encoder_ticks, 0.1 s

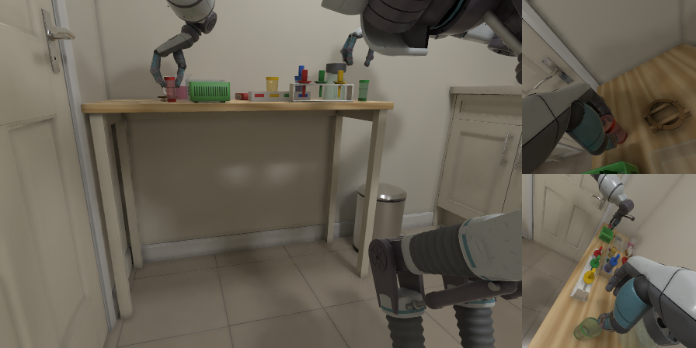R joints 125 40 -69 95 110 -75 -30, 747 -44 1003, 1 5 -100, 7 100 5, 52, tips 22 22 153, 30 94 155, 6 94 154. L joints -1 113 27 91 75 -98 120, 665 717 911, -2 3 -100, 30 -95 -3, 27, tips 22 -34 153, 30 -81 155, 6 -81 154. Torso joints 265. Camera -477 578 887, 95 -16 -28, -17 -99 0
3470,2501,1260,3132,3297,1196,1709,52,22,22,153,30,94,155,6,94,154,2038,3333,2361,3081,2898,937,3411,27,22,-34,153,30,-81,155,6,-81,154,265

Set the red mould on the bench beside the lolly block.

3440,2514,1271,3112,3328,1159,1609,52,22,22,153,30,93,155,6,94,154,2036,3334,2360,3080,2898,938,3411,13,23,-47,150,30,-72,153,6,-77,153,266
